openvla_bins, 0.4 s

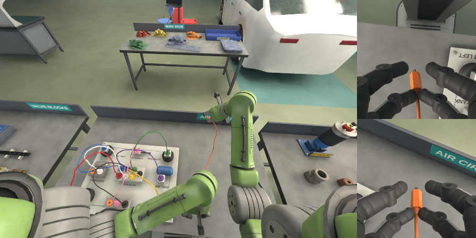R 168 -13 684, -19 15 97, 93 -29 23, 20, tips 19 -18 147, 18 18 147, -18 9 146, -18 -10 147. L 67 386 545, 0 75 67, -100 0 0, 19, tips 18 18 147, 18 -17 146, -18 -6 143, -18 10 146. Base. Camera 865, 0 -63 -78

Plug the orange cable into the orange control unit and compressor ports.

122 119 92 135 108 107 40 128 128 128 128 128 128 128 128 128 128 128 128 138 117 104 170 135 133 38 128 128 128 128 128 128 128 128 128 128 128 128 128 128 128
